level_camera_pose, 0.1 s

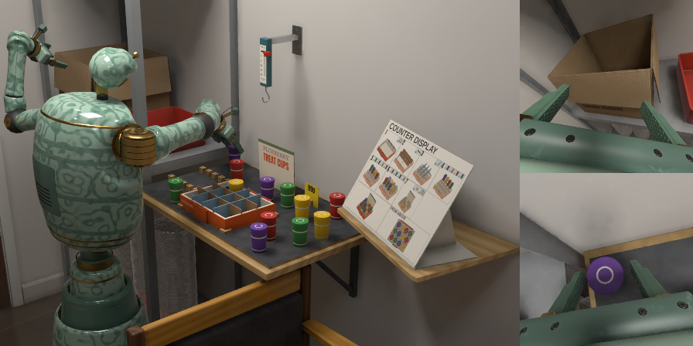R -106 948 2724, 45 82 35, 62 0 -79, 72. L -805 610 2863, 40 41 82, 63 53 -57, 110. Base. Camera 1033, 0 36 93, 100 1 0
R474737931545582535562500421072 L299653966540541582563553443110 B500500500

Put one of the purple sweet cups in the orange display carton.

R474737931545582535562500421047
